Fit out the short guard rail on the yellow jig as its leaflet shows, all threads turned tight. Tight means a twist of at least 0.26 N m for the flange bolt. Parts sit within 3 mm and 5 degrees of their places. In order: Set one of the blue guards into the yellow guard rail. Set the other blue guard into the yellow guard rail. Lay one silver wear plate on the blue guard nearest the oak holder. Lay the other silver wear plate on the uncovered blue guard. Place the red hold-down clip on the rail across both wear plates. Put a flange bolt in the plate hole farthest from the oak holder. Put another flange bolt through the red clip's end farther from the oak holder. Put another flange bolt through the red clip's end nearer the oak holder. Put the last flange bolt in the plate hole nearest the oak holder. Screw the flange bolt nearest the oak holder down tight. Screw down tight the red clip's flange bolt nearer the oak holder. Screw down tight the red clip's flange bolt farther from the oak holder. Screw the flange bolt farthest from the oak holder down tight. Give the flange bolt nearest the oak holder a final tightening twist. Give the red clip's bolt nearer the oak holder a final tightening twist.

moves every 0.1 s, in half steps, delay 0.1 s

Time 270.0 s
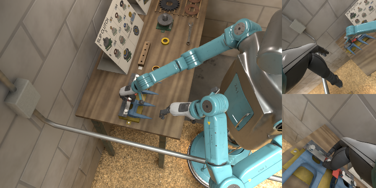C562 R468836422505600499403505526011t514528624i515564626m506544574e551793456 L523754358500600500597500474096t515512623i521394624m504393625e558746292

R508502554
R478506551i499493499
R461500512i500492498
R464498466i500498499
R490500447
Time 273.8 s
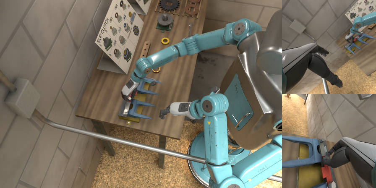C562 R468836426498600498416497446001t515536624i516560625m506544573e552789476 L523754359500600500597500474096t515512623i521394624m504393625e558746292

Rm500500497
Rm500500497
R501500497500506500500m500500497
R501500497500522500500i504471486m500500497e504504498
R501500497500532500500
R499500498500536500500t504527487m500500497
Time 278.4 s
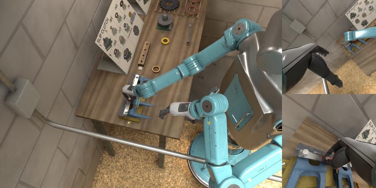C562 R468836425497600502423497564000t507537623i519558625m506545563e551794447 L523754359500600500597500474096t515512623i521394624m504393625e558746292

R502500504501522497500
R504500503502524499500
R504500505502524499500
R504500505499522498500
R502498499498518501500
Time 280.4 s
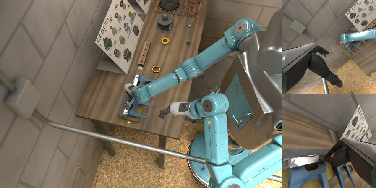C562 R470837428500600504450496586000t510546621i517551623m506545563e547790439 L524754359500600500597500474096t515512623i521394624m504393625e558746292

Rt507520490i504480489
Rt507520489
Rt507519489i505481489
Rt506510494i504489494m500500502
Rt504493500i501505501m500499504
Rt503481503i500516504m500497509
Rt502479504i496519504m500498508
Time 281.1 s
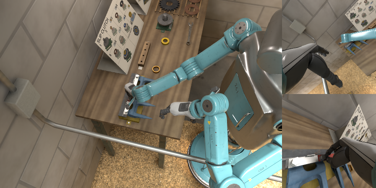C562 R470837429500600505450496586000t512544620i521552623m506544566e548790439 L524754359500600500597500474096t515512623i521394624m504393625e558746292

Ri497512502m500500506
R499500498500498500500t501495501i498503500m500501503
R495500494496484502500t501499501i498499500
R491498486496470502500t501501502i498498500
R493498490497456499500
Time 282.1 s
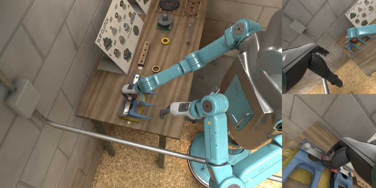C562 R468836426499600502405499533010t515530625i516566626m506543574e553796454 L524754359500600500597500474096t515512623i521394624m504393625e558746292

R501500502497432499500
R499500503497446499500
R498500501499464498500
R498500501499480498500
R500500500499490498500
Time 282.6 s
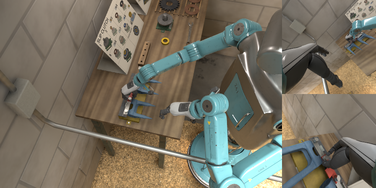C562 R468836426500600500402500483010t515529625i516566626m506543574e554793468 L523754359500600500597500474096t515512623i521394624m504393625e558746292

R500500500
hold
hold
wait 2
R499500498498504505500t500503500i500495500
R501498497497508508500t500506500i500493500
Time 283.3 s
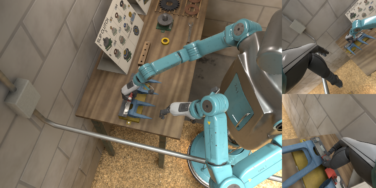C562 R468836426500600500402500480010t515529625i516566626m506543574e554793469 L523754359500600500597500474096t515512623i521394624m504393625e558746292

R504500498498506505500i501492500
R502500499t500506500i501492500
Rt500506498i501491497
Rt501517494i503480492m500500498
Rt503528488i506470485m500500497
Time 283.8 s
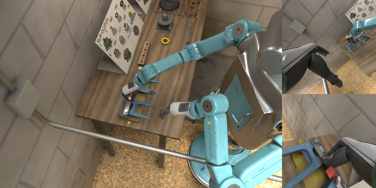C562 R468836425496600499401496484002t515534625i515560627m506543574e555794469 L523754359500600500597500474096t515512623i521394624m504393625e558746292

Rt504530486i507467483m500500497
R500500500500502500500m500500497
R500500500500516500500m500500497
R500500500500530500500m500500497
R502500499500536500500m500500497
R500500500500536500500
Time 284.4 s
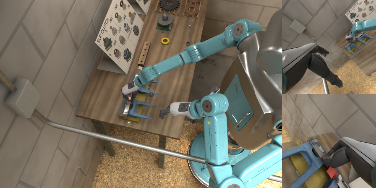C562 R468836425496600499400496495001t514535624i516558626m507543569e556795466 L523754359500600500597500474096t515512623i521394624m504393625e558746292

R501500502502534499500i506469484m500500497
R501500502502530499500
R501502502500526500500t509530486m500500497
R501500502500524500500
R501500502502522499500
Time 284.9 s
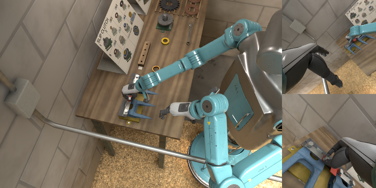C562 R468836425496600500403496524000t510535624i517558626m507544565e556797459 L523754358500600500597500474096t515512623i521394624m504393625e558746292

R502500504502520499500t512529486m500501499
R502500504500520500500
R502500504499522498500
R504500503501522497500t514530487e487490491
R504500503502520499500e482486500
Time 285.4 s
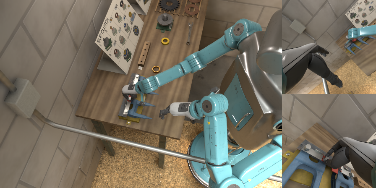C562 R468836425496600501410496542000t509536623i518557626m507545563e555797453 L523754359500600500597500474096t515512623i521394624m504393625e558746292

R504500503502516499500
R504500503499512498500t517530486i504471485
R504500503499508498500
R504500505502508499500
R504500505502508499500t519530486
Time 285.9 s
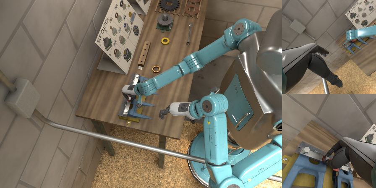C562 R468836425496600501416496553000t508536623i518557626m507545563e552795452 L523754359500600500597500474096t515512623i521394624m504393625e558746292

R504500503501508497500
R504500503499508498500t520531485
R504500505500510500500
R504500505502510499500t521531485
R504500503501508497500
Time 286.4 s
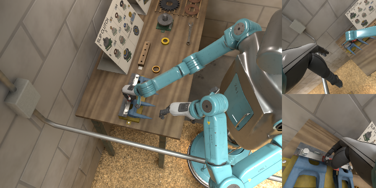C562 R468836425496600501419496559000t507536623i518557626m507545563e552795450 L523754359500600500597500474096t515512623i521394624m504393625e558746292

R504500503501508497500
R504500505499510498500
R504500505500510500500
R504500503502510499500
R503498501500498500500
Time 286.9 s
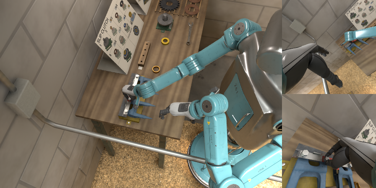C562 R468836425496600501423496564000t507536623i518557626m507545563e551794448 L523754358500600500597500474096t515512623i521394624m504393625e558746292

hold
hold
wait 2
R500500500500500500500
hold
hold
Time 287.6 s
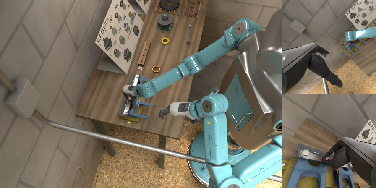C562 R468836425495600501422496563000t506536623i518556626m507545563e551794448 L523754359500600500597500474096t515512623i521394624m504393625e558746292

hold
Rt520527488i503475488
Rt509512497i500489496
Rt500499500i500501500
hold
R503500501t501498500i500502500
Rt502498500i500502500
Rt502496500i499504499m500500501
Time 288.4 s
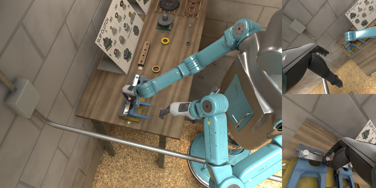C562 R468836425495600501422496563003t505534623i518559626m507545563e551794448 L523754359500600500597500474096t515512623i521394624m504393625e558746292

Rt506493501i498507499m500499505
Rt507495501i498507499m500500506
Rt506498501i498504500m500500506
Rt504500500i499500500m500500506
R501498502499500498500t502500500m500500502
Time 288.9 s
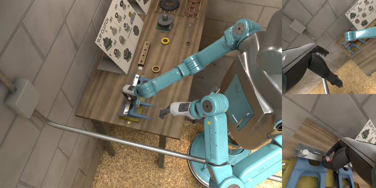C562 R468836425496600501422496563013t512527624i516567625m507544569e551794448 L524754359500600500597500474096t515512623i521394624m504393625e558746292

R500498504497500495500t502500500m499500502
R501500506499500494500m499500502
R500500504499500494500
R501500502m500500502
hold
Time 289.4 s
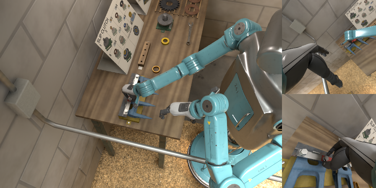C562 R468836426500600500422500563012t515527624i515566625m506544573e550794449 L523754359500600500597500474096t515512623i521394624m504393625e558746292

hold
hold
R500500500500488500500
R500500500500474500500
R501500502500460500500
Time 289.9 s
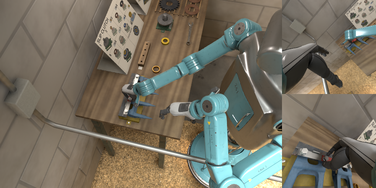C562 R468836426500600500418500558012t515527624i515566625m506544574e551794449 L523754359500600500597500474096t515512623i521394624m504393625e558746292

R499500503500448500500
R500500500500438500500
R500500500498434501500
R500500500498440501500
R500500500500452500500
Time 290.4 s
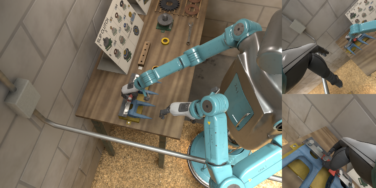C562 R468836426500600500400500509012t515527624i515566625m506544574e554795462 L523754359500600500597500474096t515512623i521394624m504393625e558746292

R500500500500468500500
R500500500500482500500
R500500500500492500500
hold
hold
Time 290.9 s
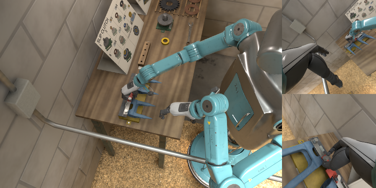C562 R468836426500600500401500487012t515527624i515566625m506544574e554794468 L523754359500600500597500474096t515512623i521394624m504393625e558746292

R500500500497496504500t500502500i500499500
R501500497496492506500t500504500i500497500
hold
Rt500503500i500496500
Rt500503500i500496500
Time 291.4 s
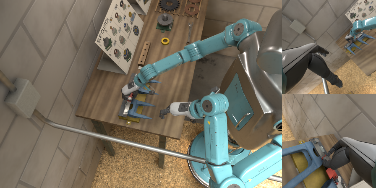C562 R468836425497600499401497484008t515531624i515564625m506544574e555794469 L524754359500600500597500474096t515512623i521394624m504393625e558746292

Rt500503500i500496500
Rt500503500i500496500
Rt500501500i500501500
Rt501509497i502490496m500500499
Rt502520492i504479491m500500497
Rt503528487i505471486
Rt503527488i505473487m500500497
Rm500500497
Rm500500497
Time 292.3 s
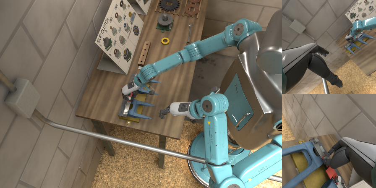C562 R468836425497600499401497484001t516536623i516559625m506544571e555794469 L523754359500600500597500474096t515512623i521394624m504393625e558746292

Rm500500497
hold
Rm500500497
hold
Rm500500497
hold
Rm500501498
hold
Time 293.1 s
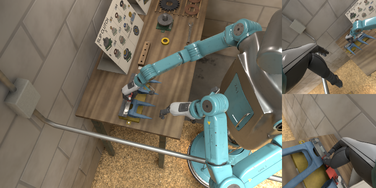C562 R468836425497600499401497484001t516536623i516559624m506544564e555794469 L523754359500600500597500474096t515512623i521394624m504393625e558746292

hold
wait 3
R500500500500516500500
R500500500500530500500
R500500500500536500500e499506476
R500500500500538500500
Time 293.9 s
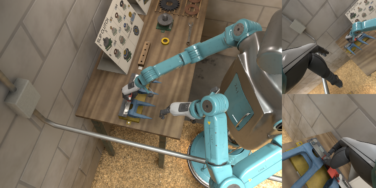C562 R468836425497600499400497498001t514536623i516559624m506545563e555795467 L524754359500600500597500474096t515512623i521394624m504393625e558746292

R499500503502534499500
R499500503502530499500
R499500503500526500500
R502500504500522500500t509527488i505474488m500500499
R502500504502522499500
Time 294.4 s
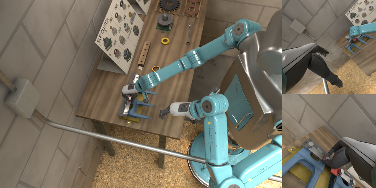C562 R468836425497600499403497526001t510536623i516558624m506545563e555796460 L523754358500600500597500474096t515512623i521394624m504393625e558746292

R502500504502522499500
R502500504502522499500t511527488
R502500504500522500500
R502500504500522500500t513527488
R502500504502520499500e489492492
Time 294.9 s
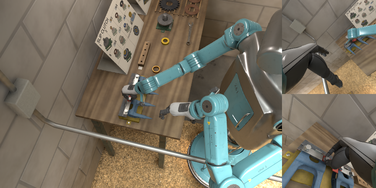C562 R468836425497600500410497544001t508536623i517558624m506545562e554796454 L523754358500600500597500474096t515512623i521394624m504393625e558746292

R503500505502516499500t516527488
R503500505502510499500e492494502
R503500505499508498500
R503500505499508498500t517528487i503476488
R503500505502508499500
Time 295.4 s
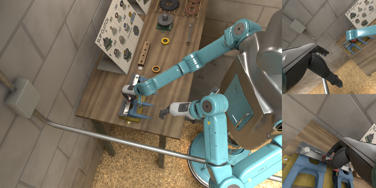C562 R468836425497600501416497554000t508536623i518557624m506545562e552795452 L523754358500600500597500474096t515512623i521394624m504393625e558746292

R503500505502508499500t518528487
R502500504500508500500
R502500504500510500500t519528487
R502500504501510497500
R502500504501508497500t520528486i502476488
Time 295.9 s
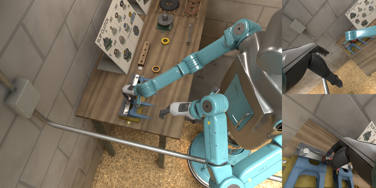C562 R468836425497600501420497560000t508536623i519557624m506545562e551794451 L523754359500600500597500474096t515512623i521394624m504393625e558746292

R502500504500508500500t521529486
R503500505500510500500
R504502509501514497500t510525488
R511500504501518497500t492508497i504477489
R513500500501520497500t490502500
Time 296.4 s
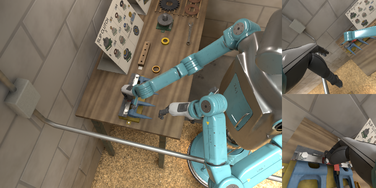C562 R466836425497600501426497567000t529558613i518552622m506545562e550793448 L523754359500600500597500474096t515512623i521394624m504393625e558746292

R513500500501518497500t491503500i504479489
hold
hold
R504498500500500500500
Rt492503498
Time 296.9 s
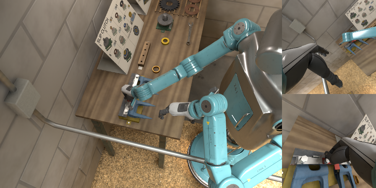C562 R466836425497600502433496574000t527558615i517551623m506545562e548791444 L523754359500600500597500474096t515512623i521394624m504393625e558746292

R506496499t493505497i504479489
Rt493505496
Ri503479490
Rt493504497i502481491
Rt492498500i501488496m500501498
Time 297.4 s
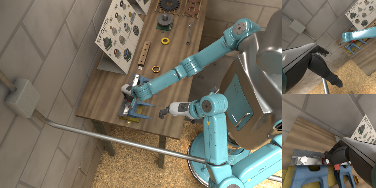C562 R466836426496600502433496574000t528556615i518549623m506545562e548791444 L523754359500600500597500474096t515512623i521394624m504393625e558746292

R502498499500500500500t491492503i498495500m500501497
Rt490485505i497503502
R504500500t491485505i497506502m500500501
Rm500499504
Rt495494502i498501500m500498506
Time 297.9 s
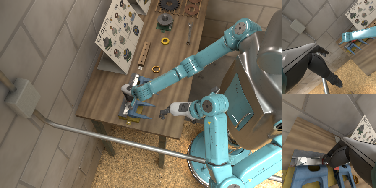C562 R466835425496600502434496575000t522543619i516555626m506546561e548791444 L524754359500600500597500474096t515512623i521394624m504393625e558746292

Rt496497501i499499499
Rt496498502i499498499m500499504
R500500500500500500500t495498502
Ri499499500
Rt495498502
